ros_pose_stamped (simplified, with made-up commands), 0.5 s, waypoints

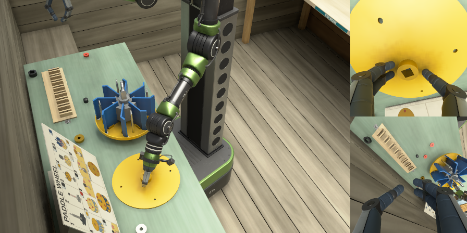R 444 -300 392, 26 22 -94, -64 77 0, 19, tips 0 -18 146, 12 18 147, -12 18 147. L 509 343 26, 14 -16 -98, 75 66 0, 56, tips 0 37 145, 12 -36 147, -12 -37 147. Base. Camera 978 1082 1230, -45 -54 -71, -77 64 -1
right_pose: {position: {x: 0.4442, y: -0.2999, z: 0.3921}, orientation: {x: -0.335, y: 0.926, z: 0.057, w: 0.163}}
right_gripper: {position: 0.0189}
right_thumb: {thumb_x: 0.0000, thumb_y: -0.0184, thumb_z: 0.1455}
right_index: {index_x: 0.0115, index_y: 0.0176, index_z: 0.1468}
right_middle: {middle_x: -0.0115, middle_y: 0.0176, middle_z: 0.1467}
left_pose: {position: {x: 0.5090, y: 0.3426, z: 0.0260}, orientation: {x: 0.408, y: 0.907, z: -0.044, w: 0.096}}
left_gripper: {position: 0.0560}
left_thumb: {thumb_x: 0.0000, thumb_y: 0.0366, thumb_z: 0.1455}
left_index: {index_x: 0.0115, index_y: -0.0364, index_z: 0.1469}
left_middle: {middle_x: -0.0115, middle_y: -0.0366, middle_z: 0.1468}
base: {forward: 0.0000, left: 0.0000, turn_left: 0.000}

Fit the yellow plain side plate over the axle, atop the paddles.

right_pose: {position: {x: 0.4439, y: -0.3002, z: 0.3921}, orientation: {x: -0.335, y: 0.926, z: 0.057, w: 0.163}}
right_gripper: {position: 0.0186}
right_thumb: {thumb_x: 0.0000, thumb_y: -0.0183, thumb_z: 0.1456}
right_index: {index_x: 0.0115, index_y: 0.0177, index_z: 0.1467}
right_middle: {middle_x: -0.0115, middle_y: 0.0177, middle_z: 0.1467}
left_pose: {position: {x: 0.5089, y: 0.3422, z: 0.0234}, orientation: {x: 0.408, y: 0.907, z: -0.044, w: 0.096}}
left_gripper: {position: 0.0341}
left_thumb: {thumb_x: 0.0000, thumb_y: 0.0246, thumb_z: 0.1454}
left_index: {index_x: 0.0115, index_y: -0.0238, index_z: 0.1467}
left_middle: {middle_x: -0.0115, middle_y: -0.0237, middle_z: 0.1468}
base: {forward: 0.0000, left: 0.0001, turn_left: 0.000}
